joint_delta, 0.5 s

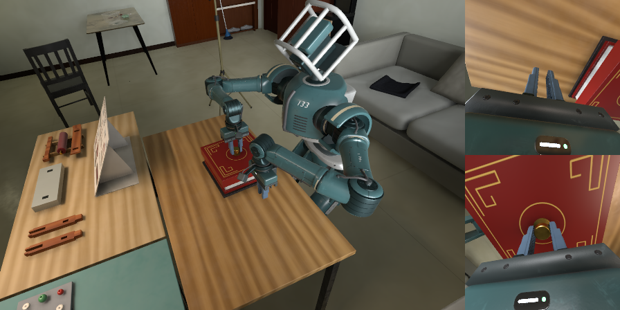R joints 88 31 -82 120 -88 97 -4, 353 -74 118, 0 0 -100, 100 5 0, 29. L joints 95 58 -85 122 -82 96 67, 374 220 141, -1 -1 -100, 5 -100 1, 16. Torso joints 279. Base. Camera 674 811 858, -25 -73 -63, -92 38 -8

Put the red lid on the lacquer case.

R485506492504483487496471 L500500500500500500500500 B500500500
